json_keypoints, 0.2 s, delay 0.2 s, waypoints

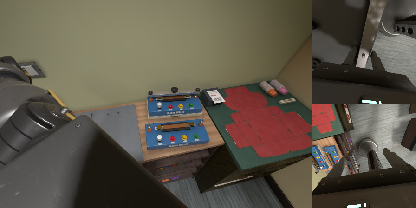R 370 -290 1365, 0 0 -100, -61 -79 0, 110. L 38 464 874, 0 0 -100, -62 -79 0, 43. Head 40 49. Camera 110 50 1593, 51 42 -75, 64 -77 0
{"right": {"points": [369.8, -289.9, 1485.0, 409.3, -238.4, 1365.0, 330.3, -341.6, 1365.0]}, "left": {"points": [38.4, 463.4, 993.9, 19.0, 438.9, 873.9, 57.7, 488.4, 873.9]}, "head": [0.691, 0.851]}

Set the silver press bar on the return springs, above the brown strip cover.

{"right": {"points": [369.6, -289.4, 1485.1, 409.0, -237.8, 1365.1, 330.2, -341.3, 1365.2]}, "left": {"points": [38.1, 464.0, 993.8, 26.2, 449.2, 873.7, 50.0, 479.3, 873.8]}}
